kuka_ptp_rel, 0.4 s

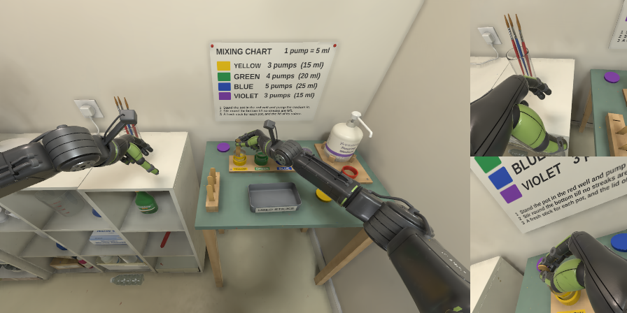R joints 55 24 -61 72 45 -24 85, 677 -13 116, 23 85 -47, 96 -27 -1, 0, tips 15 40 124, 24 51 126, 6 53 125, -10 42 56, -22 41 51. L joints 79 69 -78 125 50 -68 101, 500 247 194, 23 -40 -89, -86 -51 0, 80, tips 15 1 124, 24 -94 125, 6 -94 125, -10 -40 66, -21 -39 60. Torso joints 453. Base. Head 0 43. Camera 107 2 577, 73 0 -68, 0 -100 0

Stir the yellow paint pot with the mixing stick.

R: PTP_REL {A1 4.50, A2 0.02, A3 -5.55, A4 -5.76, A5 8.34, A6 4.22, A7 -3.94}
R: SET_thumb({thumb_x 1.4, thumb_y 0.8, thumb_z 0.0})
R: SET_index({index_x -0.8, index_y -1.5, index_z -0.1})
R: SET_ring({ring_x -0.4, ring_y 1.2, ring_z -0.7})
R: SET_little({little_x -0.4, little_y 1.0, little_z 0.1})
L: PTP_REL {A1 -0.10, A2 0.01, A3 -0.05, A4 -0.18, A5 -0.03, A6 0.20, A7 -0.09}
L: GRIP(79.7)
